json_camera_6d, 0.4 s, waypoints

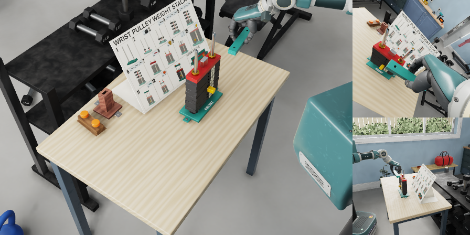R 220 -268 1340, -2 66 75, -88 -37 30, 22, tips 16 28 124, 23 65 125, 7 65 125, -10 42 56, -22 42 51. Base. Camera 1108, 0 -67 -75
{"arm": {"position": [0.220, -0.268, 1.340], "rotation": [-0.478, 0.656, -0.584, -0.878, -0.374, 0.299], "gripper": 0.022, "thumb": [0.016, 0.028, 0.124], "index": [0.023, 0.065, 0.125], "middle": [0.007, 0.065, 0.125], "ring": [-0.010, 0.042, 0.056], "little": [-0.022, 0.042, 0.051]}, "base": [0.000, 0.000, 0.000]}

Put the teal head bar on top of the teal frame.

{"arm": {"position": [0.142, -0.285, 1.279], "rotation": [-0.521, 0.637, -0.568, -0.853, -0.406, 0.328], "gripper": 0.007, "thumb": [0.018, 0.055, 0.114], "index": [0.022, 0.053, 0.121], "middle": [0.005, 0.050, 0.118], "ring": [-0.011, 0.042, 0.056], "little": [-0.022, 0.042, 0.051]}, "base": [0.000, 0.000, 0.000]}
